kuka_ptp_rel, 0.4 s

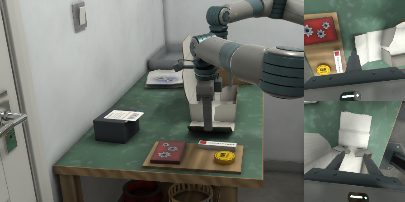R joints 107 37 -101 94 -76 89 -34, 636 -208 82, 0 0 -100, -100 1 0, 75. L joints 101 34 -96 93 -77 83 -121, 641 152 51, 0 -13 -99, 2 -99 13, 0. Torso joints 524. Base. Camera 500 1317 543, 25 -91 -32, -97 -24 -7

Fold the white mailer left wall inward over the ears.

R: PTP_REL {A1 0.70, A2 -0.14, A3 -1.07, A4 -0.01, A5 0.54, A6 -0.66, A7 -0.16}
R: GRIP(76.4)
L: PTP_REL {A1 -1.69, A2 -0.81, A3 1.44, A4 -0.17, A5 2.32, A6 -5.48, A7 0.17}
L: GRIP(0.3)
SET_base({forward 0.0, left -0.1, turn_left -0.06})
